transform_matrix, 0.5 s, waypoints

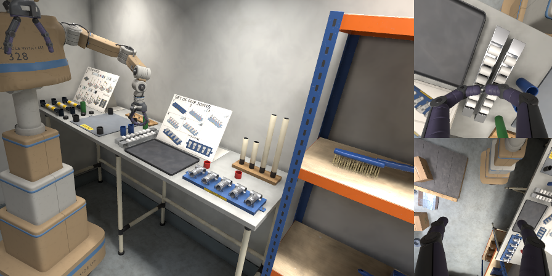R 364 -187 541, 0 0 -100, 0 100 0, 126, tips 0 -74 146, 0 74 147. L 388 371 102, -1 0 -100, -98 -18 1, 5, tips 0 11 129, 0 -11 129. Base. Camera 1251 -810 670, -32 86 -39, 92 38 10
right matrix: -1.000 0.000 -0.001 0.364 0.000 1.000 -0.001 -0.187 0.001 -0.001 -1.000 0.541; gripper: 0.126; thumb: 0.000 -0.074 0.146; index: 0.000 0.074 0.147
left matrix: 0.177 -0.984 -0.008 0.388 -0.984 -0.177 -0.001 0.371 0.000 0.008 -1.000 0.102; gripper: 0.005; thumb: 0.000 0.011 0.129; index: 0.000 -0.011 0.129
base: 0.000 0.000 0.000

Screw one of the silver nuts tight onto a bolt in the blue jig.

right matrix: -1.000 0.000 -0.002 0.364 0.000 1.000 0.000 -0.188 0.002 0.000 -1.000 0.541
left matrix: 0.454 -0.891 -0.008 0.448 -0.891 -0.454 0.001 0.302 -0.004 0.007 -1.000 0.106; gripper: 0.000; thumb: 0.000 0.007 0.127; index: 0.000 -0.005 0.126
